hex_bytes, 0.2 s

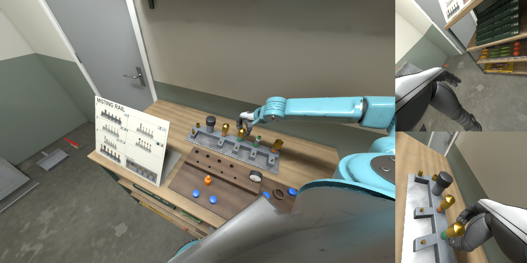R 225 465 463, 1 100 -1, -26 2 96, 39, tips 15 19 124, 24 73 125, 6 74 125. L -398 681 -189, 0 100 0, 50 0 -87, 96, tips 15 12 123, 21 -106 124, 4 -106 125. Base. Head -30 46. Camera 1435, 0 71 70, 100 0 0

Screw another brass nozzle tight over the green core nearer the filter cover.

8068097FA7E48074D597F800800800800800800800800800800800800800800800000800800800800800800800800800800800800800800
